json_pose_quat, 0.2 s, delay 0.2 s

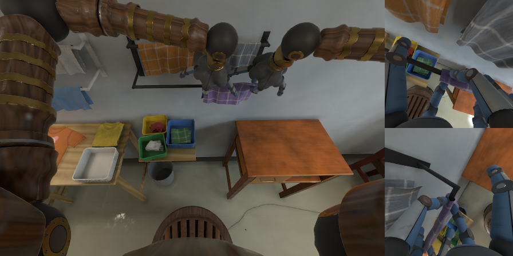R 645 -269 433, 50 1 -86, -82 33 -47, 11, tips 0 -19 180, 121 0 174, 3 11 181, -121 0 175. L 643 -72 433, 50 1 -86, 82 -33 47, 10, tips 0 16 180, 121 0 175, -2 -14 179, -127 0 172. Base. Head 0 55. Camera 109 -2 860, 58 0 -82, 0 -100 0
{"right": {"position": [0.645, -0.269, 0.433], "rotation": [0.215, -0.558, 0.788, -0.147], "gripper": 0.011, "thumb": [0.000, -0.019, 0.180], "index": [0.121, 0.000, 0.174], "middle": [0.003, 0.011, 0.181], "ring": [-0.121, 0.000, 0.175]}, "left": {"position": [0.643, -0.072, 0.433], "rotation": [0.146, 0.786, 0.560, 0.216], "gripper": 0.010, "thumb": [0.000, 0.016, 0.180], "index": [0.121, 0.000, 0.175], "middle": [-0.002, -0.014, 0.179], "ring": [-0.127, 0.000, 0.172]}, "base": [0.000, 0.000, 0.000], "head": [-0.002, 0.951]}

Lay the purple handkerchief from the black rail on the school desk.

{"right": {"position": [0.644, -0.270, 0.434], "rotation": [0.214, -0.558, 0.789, -0.146], "gripper": 0.001, "thumb": [0.000, -0.010, 0.176], "middle": [0.000, -0.001, 0.174]}, "left": {"position": [0.643, -0.071, 0.434], "rotation": [0.144, 0.787, 0.560, 0.215], "gripper": 0.000, "thumb": [0.000, 0.009, 0.176], "middle": [0.000, -0.006, 0.175], "ring": [-0.131, 0.000, 0.169]}}
